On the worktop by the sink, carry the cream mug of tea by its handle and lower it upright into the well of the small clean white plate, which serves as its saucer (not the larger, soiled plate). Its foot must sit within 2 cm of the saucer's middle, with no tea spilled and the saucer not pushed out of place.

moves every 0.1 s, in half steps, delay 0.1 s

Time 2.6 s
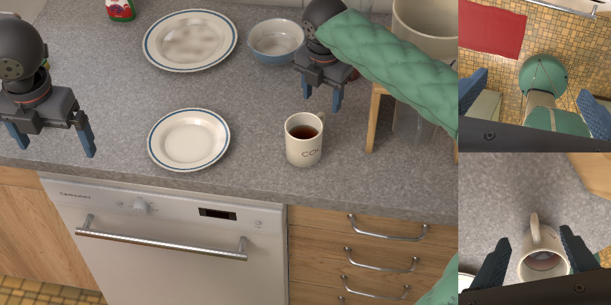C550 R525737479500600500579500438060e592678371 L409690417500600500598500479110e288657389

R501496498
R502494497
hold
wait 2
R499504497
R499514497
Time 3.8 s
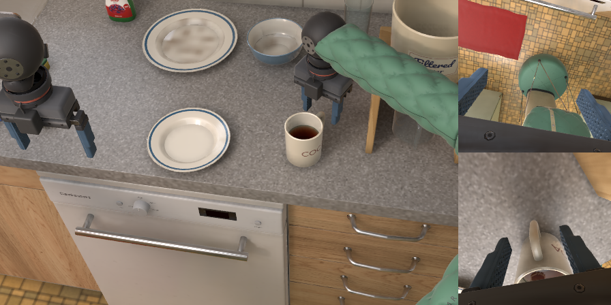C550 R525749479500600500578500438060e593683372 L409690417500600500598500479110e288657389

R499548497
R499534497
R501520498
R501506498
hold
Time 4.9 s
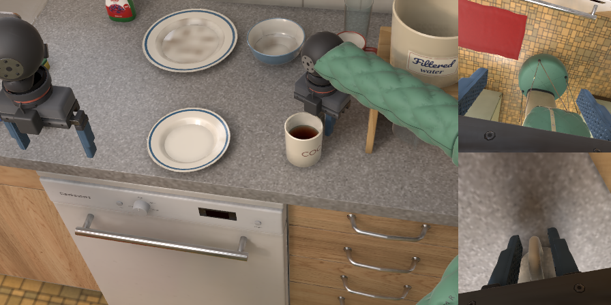C550 R525758479500600500578500438020e593687374 L409690417500600500598500479110e288658389

hold
hold
R501498496
R501496496
R501492496
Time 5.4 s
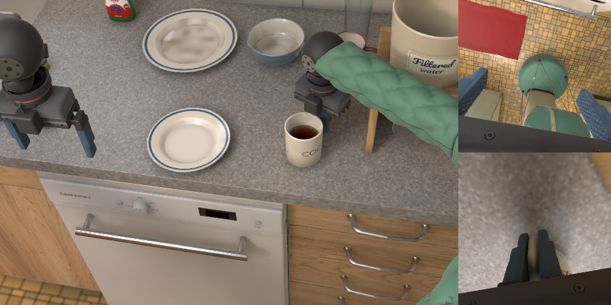C550 R525758479500600500578500437011e593687373 L409690417500600500598500479110e288658389

R499484497
R498468499
R494456498e486486510
R488450499
R483454500
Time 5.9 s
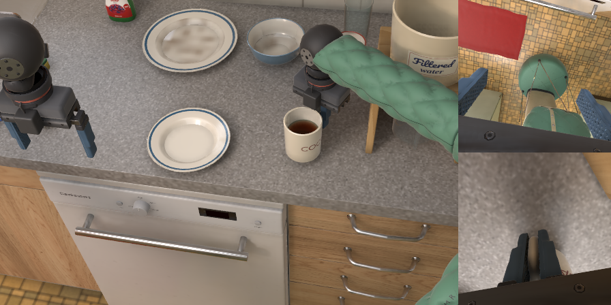C550 R524751480501600500578500438011e592683373 L409690417500600500598500479110e288657389

R474464502
R469472503
R462476506
R457480507e466494533
R448484509e462496535
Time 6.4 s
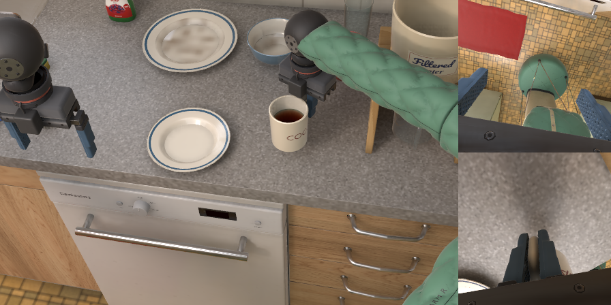C550 R514745482501600500578500438011e587680377 L409690417500600500598500479110e288657389

R441488509e459500540
R431492509e453502545
R424494512e448504549
R416496513e441504552
R417494516e436504551
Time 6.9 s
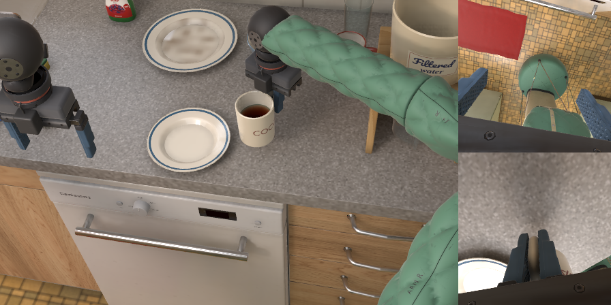C550 R493744486501600500578500437011e575678386 L409690417500600500598500479110e288657389

R415494515e435506550
R416494513e436508548
R415494512e431506548
R416496513e433512546
R424500512e437516544
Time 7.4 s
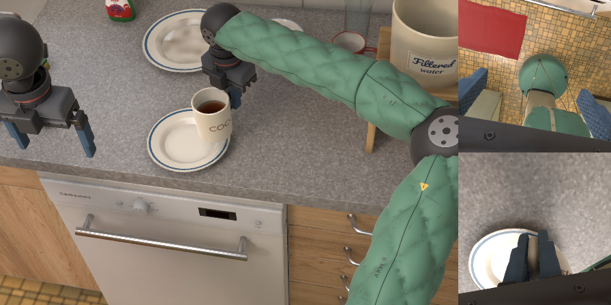C550 R471744490501600500578499437011e559677397 L409690417500600500598500479110e288657389

R440504510e447516536
R455508506e457518529
R469512503e467520524
R484510499
R494506498
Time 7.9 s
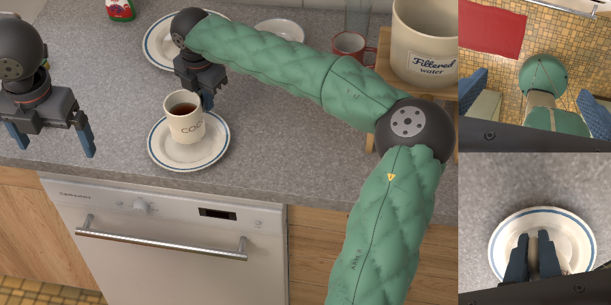C550 R461748492501600500578500438011e551678402 L409690417500600500598500479110e289657389

R499502497
hold
R502494497498500503500
hold
hold
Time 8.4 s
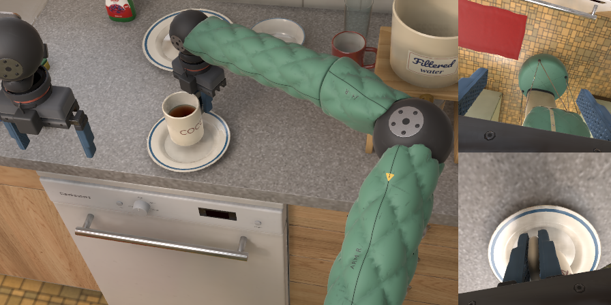C550 R461749492500600500578500438011e551679402 L409690417500600500598500479110e288657389

R501496496
R501502496
R502508497
R501514498
R499516497
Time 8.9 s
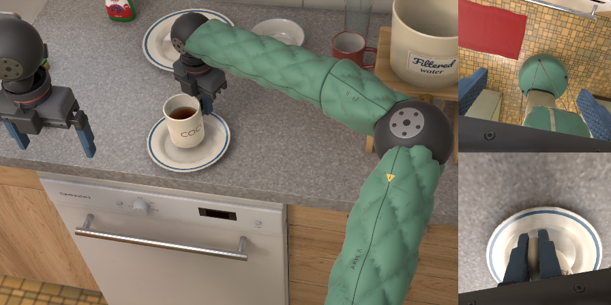C550 R461752492500600500578500438011e551681403 L409690417500600500598500479110e289657389

R501516496
R502512497
R502508497
R501504496
R499502497
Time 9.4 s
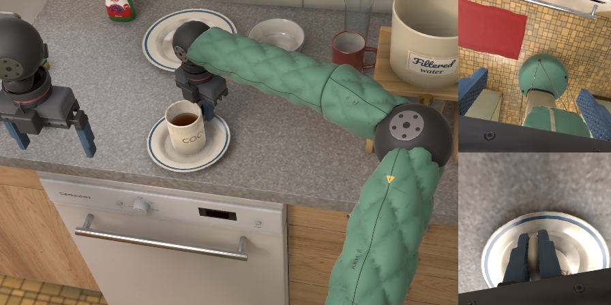C550 R461756492500600500578500438011e552683403 L409690417500600500598500479110e288657389

hold
R501498498
hold
hold
R502502497501500498531
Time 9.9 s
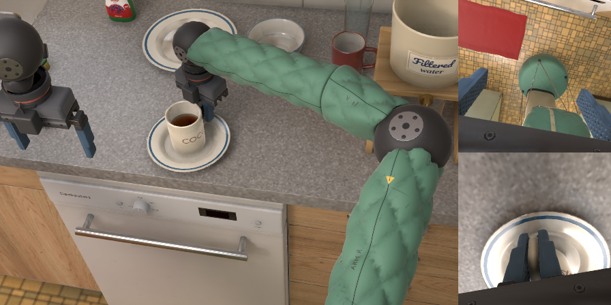C550 R461757492500600499578500438011e551683404 L409690417500600500598500479110e289657389

hold
hold
hold
R501496498
hold
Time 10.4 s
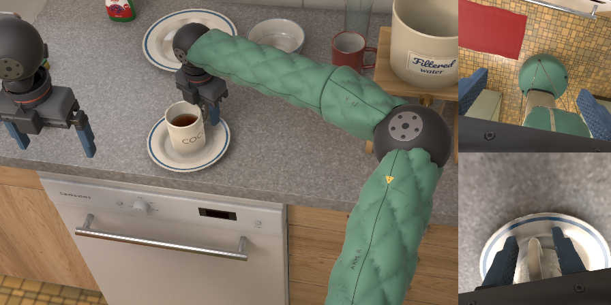C550 R461757492500600500578500438042e551683404 L409690417500600500598500479110e289657389

R501490496e488502507
R501482496e488496504
R502464497
R502444497
R500428493
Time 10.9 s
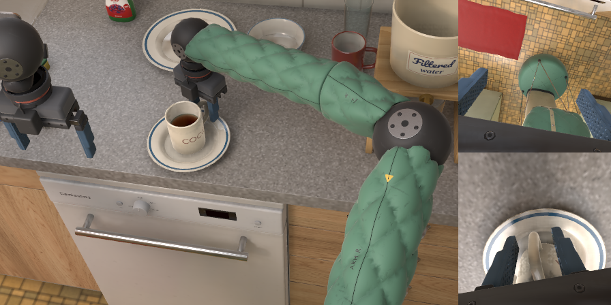C550 R461750492500600500578500438042e551680403 L409690417500600500598500479110e289657389

R499424487e489476495
R498424484e488472492
R498424482e490474493
R496426478e492478494
R497428476e493478493
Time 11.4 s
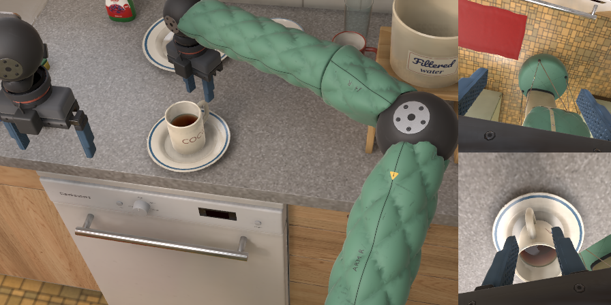C550 R460731488500600500578500438042e551670398 L409690417500600500598500479110e289657389

R497444476e492484494
R498458482e491490499
R499476487
hold
hold
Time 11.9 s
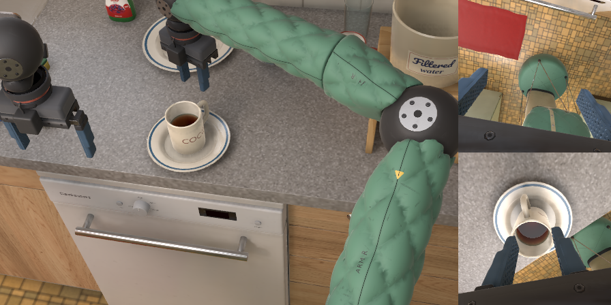C550 R460722484500600500578500438042e551666396 L409690417500600500598500479110e289657389

hold
hold
hold
hold
R501496498
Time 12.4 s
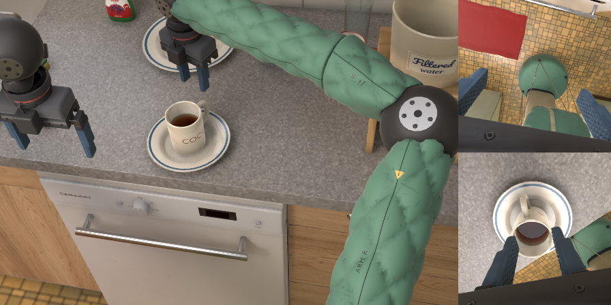C550 R460722484500600500578500438042e551666396 L409690417500600500598500479110e289657389

hold
hold
hold
hold
hold
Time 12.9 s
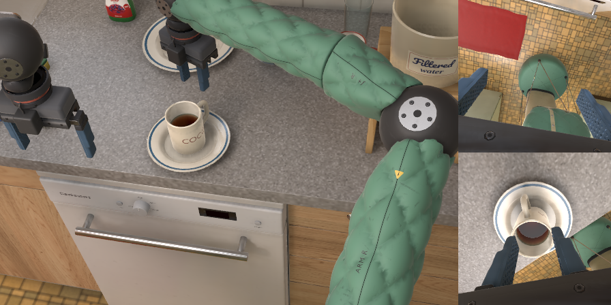C550 R460722485500600500578500438042e551666396 L409690417500600500598500479110e289657389

done
